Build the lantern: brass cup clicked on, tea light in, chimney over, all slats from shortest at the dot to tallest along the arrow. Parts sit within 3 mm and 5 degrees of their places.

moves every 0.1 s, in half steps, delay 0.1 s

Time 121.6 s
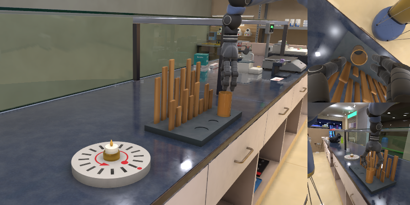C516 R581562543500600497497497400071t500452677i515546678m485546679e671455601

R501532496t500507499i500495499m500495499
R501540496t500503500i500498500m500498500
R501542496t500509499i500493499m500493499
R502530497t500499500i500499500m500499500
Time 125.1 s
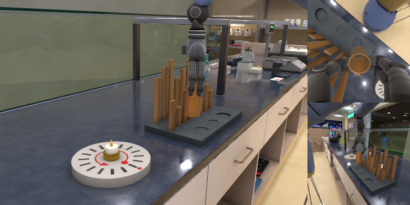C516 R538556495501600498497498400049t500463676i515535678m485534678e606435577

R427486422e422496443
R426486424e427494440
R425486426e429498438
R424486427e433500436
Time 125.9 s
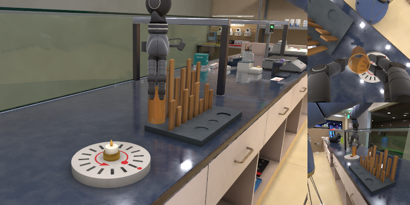C516 R503551462501600497497498400049t500463676i515535678m485534678e571432546

R423490429e445506425
R423490429e447508422
R423492432e450510421
R431496438e457512426
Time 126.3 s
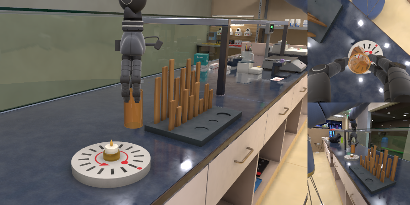C516 R485550447501600497497497400049t500463676i515535678m485534678e559432528

R442500447
R459512461
R474520474
R488520486
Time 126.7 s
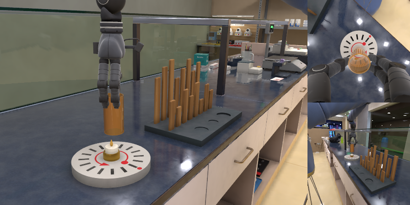C516 R473552437501600497497497400049t500463676i515535678m485534678e550435513

R498514496
R503506500
R503500500
hold
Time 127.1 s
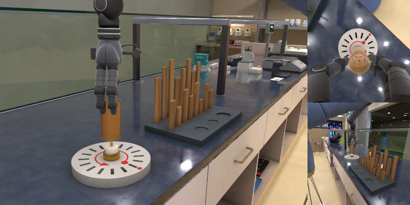C516 R472554436500600497497497400049t500463676i515535678m485534678e548437512

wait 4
R503500500
hold
R502498497
hold
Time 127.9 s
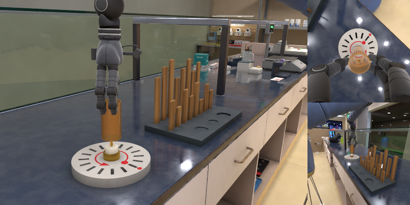C516 R473555436500600497497497400049t500463676i515535678m485534678e548438512

hold
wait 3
R500504497
R500510497
R500520497
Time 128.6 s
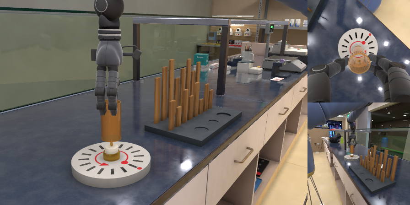C516 R472556436500600497497497400049t500463676i515535678m485534678e548438512

R501528498
R501532498
R501530498
R502528497e492514497
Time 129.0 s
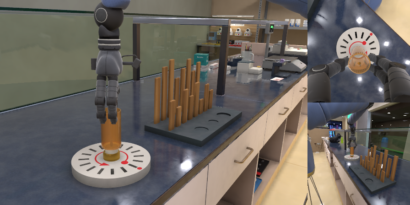C516 R472562436500600497497497400049t500463676i515535678m485534678e546442513

R502524497e492514497
R501518498
R501516498
R501514498
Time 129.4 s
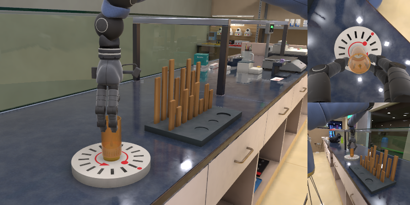C516 R472568436500600497497497400049t500463676i515535678m485534678e545445512

R501512498
R501508498
hold
R501500498
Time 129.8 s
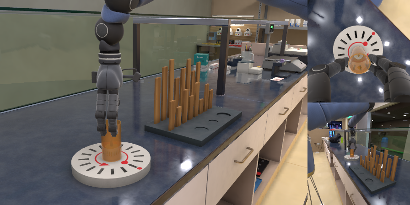C516 R472571436500600497497497400049t500463676i515535678m485534678e544447513

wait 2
Rt500515496i500488497m500488497
Rt500505499i500496499m500496499
Rt500499500i500501500m500501500
Rt500498500i500502500m500502500
Rt500497500i500503500m500503500
Rt500496500i500504500m500504500
Rt500492500i500508500m500509500
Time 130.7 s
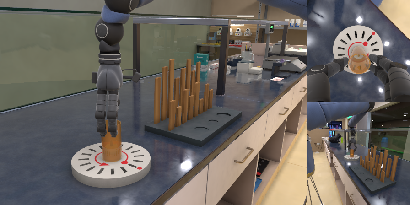C516 R472571436500600497497497400055t500460676i515538678m485537678e544447513

Rt500494500m500507500
Rt500497500i500504500
hold
R502496497
R502488497
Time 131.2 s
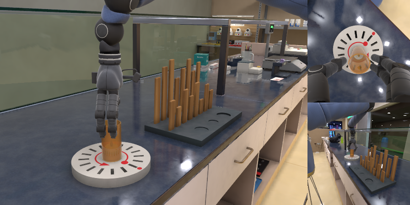C516 R472571436500600497497497400067t500454676i515544678m485544678e544447513

R501476498t500504500i500496500m500496500
R503456500t500512500i500488500m500488500
R506442502500498500500i500488500
R517436517500494500500t500512500i500488500m500488500e525458513
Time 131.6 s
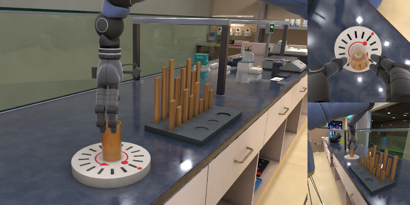C516 R472566436500600497497497400060t500458676i515541678m485541678e545444513

R532440535500490500500t500512500i500488500m500488500
R547452555500486500500t500511500i500489500m500488500
R560468571501482498500t500504499i500496499m500496499
R565480577501480498500t500502500i500497500m500497500e553474574
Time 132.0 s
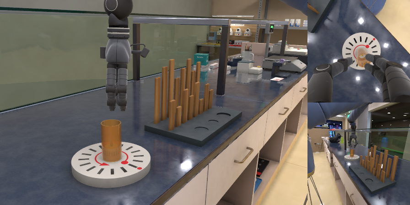C516 R479553443499600497505497400030t500473676i515526678m485526678e554435521

R570488578501480498500t500504499i500497499m500497499e557478576
R570490578501480498500t500511497i500491498m500491498e560484578
R569490580501482498500t500501500i500499500m500499500e562486575
R569492580500482497500t500506499i500494499m500494499e566488573
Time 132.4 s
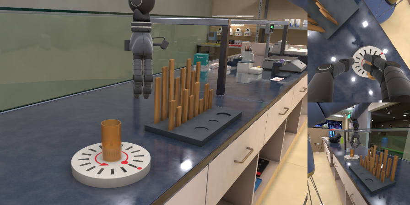C516 R494550461500600497520497402020t500479675i515521677m485521677e567429539

R569492580500480497500t500496502i500503501m500503501e570490571
R567492579501480498500i500502501m500502501e571492569
R567494579501480498500e573494566
R568492577500480497500e577496564
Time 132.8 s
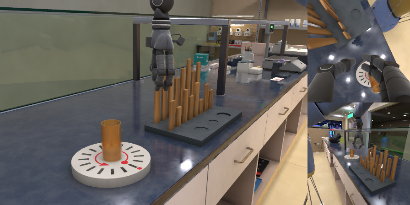C516 R510549480500600497535497406018t500479676i515520677m485520677e584426555

R570492578500480497500e581498562
R569492580501482498500e582500560
R569494580501482498500e583502556
R567494579501480498500e585504552
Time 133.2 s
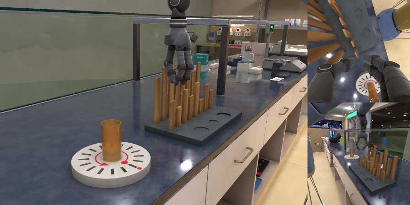C516 R525548498501600496548496413021t500478676i515521678m485521678e603425569

R567494579501480498500e588506549
R568494581501480498500e590510546
R568496581501480498500e591512544
R567502579501480498500e589518540
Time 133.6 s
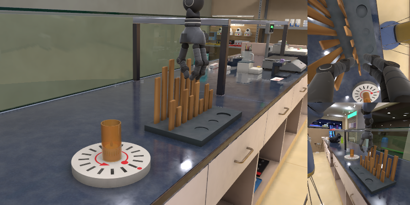C516 R540547517502600496561496421021t500478676i515521678m485521678e624426580

R564508579501480498500e586524538
R561528574501478498500e572532536
R551544563501478498500
R538560544503482500500
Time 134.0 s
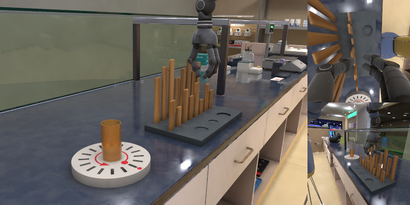C516 R555550534503600495574495432021t500478676i515521678m485521678e643431589

R523566526503486500500
R509558516503490500500e494530513
R498544510
R484534513
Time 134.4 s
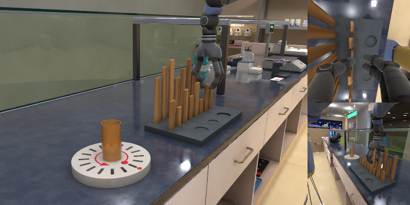C516 R561564542504600496581495441021t500478676i515521678m485521678e646440594

R476528517e480536511
R479520512e486538512
R491514503500500500500e494534513
R498504499e499522509
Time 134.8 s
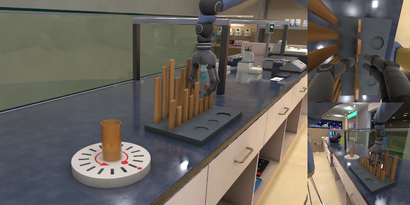C516 R556571546504600497581495442021t500478676i515521678m485521678e642445595

Re502512504
hold
hold
hold
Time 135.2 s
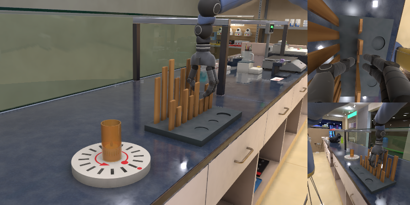C516 R556572546504600497581495442021t500478676i515521678m485521678e642448596

R500498497
hold
hold
R501496496
hold
R500498497
R500498497
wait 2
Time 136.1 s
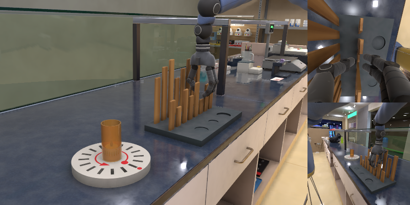C516 R556572546504600497581495442021t500478676i515521678m485521678e642448596

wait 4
R501496498
hold
hold
hold
R502510497t500501500i500499500m500499500
R503522495t500504499i500496499m500496499
R502528497t500501500i500499500m500499500
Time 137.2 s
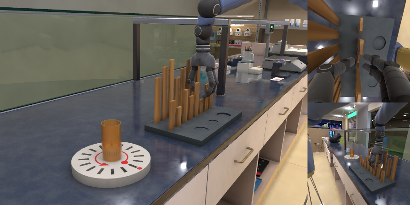C516 R556574546504600497581495442020t500478676i515521678m485521678e642448597

R501528496t500504499i500497499m500497499
R501522496t500500501i500500501m500500501
R502512497t500504499i500497499m500497499
R501502498t500499501i500499501m500500501
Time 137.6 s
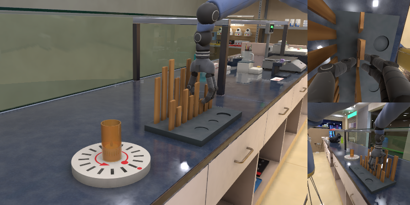C516 R556580546504600497581495442015t500481676i515519678m485519678e640452597

Rt500503499i500497499m500497499
Rt500502501i500497501m500497501
Rt500504500i500496500m500496500
Rt500503501i500496501m500496501
Rt500504500i500495500m500495500
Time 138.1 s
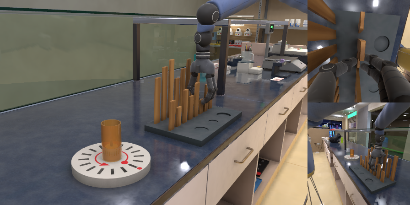C516 R556580546504600497581495442009t500484676i515515678m485515678e640453598

Rt500501500i500495500m500495500
Rt500502499i500498499m500498499
Rt500506497i500496498m500496498
Rt500511495i500493496m500493496
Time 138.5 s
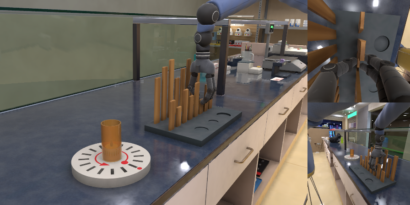C516 R556580546504600497581495442005t500485677i515512679m485512679e640453598

Rt500512495i500492496m500492496
R501488496m500492497
R501474496e507486497
R502454497i500492497
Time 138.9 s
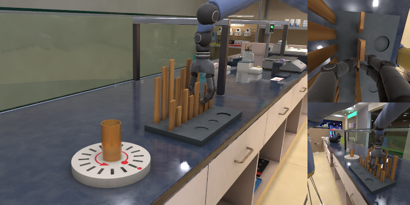C516 R556580546504600497581495442003t500486676i515512678m485512678e640452598

R506438492500502500500
R516428477500512500500
R525424461500522500500e528468491
R523430443501530498500e514464488
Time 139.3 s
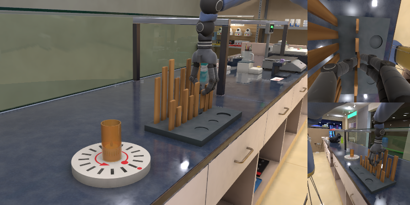C516 R558567544503600497579495439003t500487676i515512678m485512678e645446596

R510440429501534498500e491468484
R488462416498536499500e460474480
R466480408498534499500e432478475
R453494406498534499500e414484469
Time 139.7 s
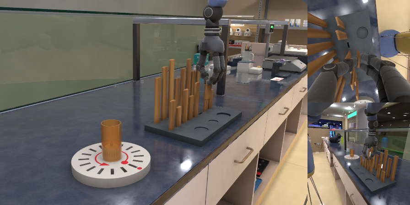C516 R560555529502600497561496421003t500487676i515512678m485512678e642438592

R444502405498532499500e406490466
R443504407498532499500e403496464
R442504406497532500500e407500462
R440508407497532500500e409502459
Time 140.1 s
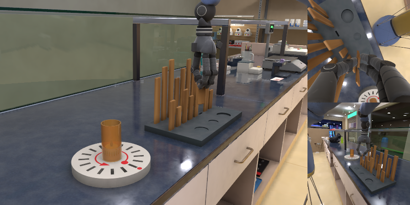C516 R546555506502600496536496407003t500487676i515512678m485512678e615433581

R440508407499530502500e410506457
R439508409499530502500e411510453
R441508410499530502500e413512449
R439510409499530502500e416514446
